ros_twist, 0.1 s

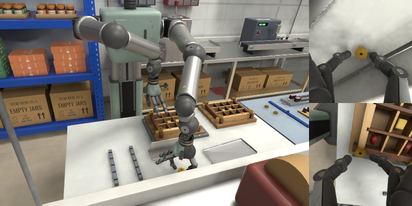R 260 75 104, 0 -1 -100, 96 29 0, 36, tips 0 -28 145, 23 102 129, 0 26 147, -23 101 131. L 656 87 24, -1 0 -100, 65 76 -1, 38, tips 0 28 145, 23 -103 129, 0 -27 146, -23 -102 129. Base. Camera 1214 -246 713, -82 29 -50, 31 95 4

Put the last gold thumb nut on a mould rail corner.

right_twist: {linear: {x: -0.007, y: -0.005, z: -0.006}, angular: {x: 0.00, y: 0.00, z: 0.00}}
right_gripper: {position: 0.036}
right_thumb: {thumb_x: 0.000, thumb_y: 0.000, thumb_z: 0.000}
right_index: {index_x: 0.000, index_y: 0.000, index_z: 0.000}
right_middle: {middle_x: 0.000, middle_y: 0.000, middle_z: 0.000}
right_ring: {ring_x: 0.000, ring_y: 0.000, ring_z: 0.000}
left_twist: {linear: {x: 0.001, y: 0.000, z: -0.014}, angular: {x: 0.00, y: 0.00, z: 0.00}}
left_gripper: {position: 0.038}
left_thumb: {thumb_x: 0.000, thumb_y: 0.000, thumb_z: 0.000}
left_index: {index_x: 0.000, index_y: 0.000, index_z: 0.000}
left_middle: {middle_x: 0.000, middle_y: 0.000, middle_z: 0.000}
left_ring: {ring_x: 0.000, ring_y: 0.000, ring_z: 0.000}
cmd_vel: {linear: {x: 0.000, y: 0.000}, angular: {z: 0.00}}
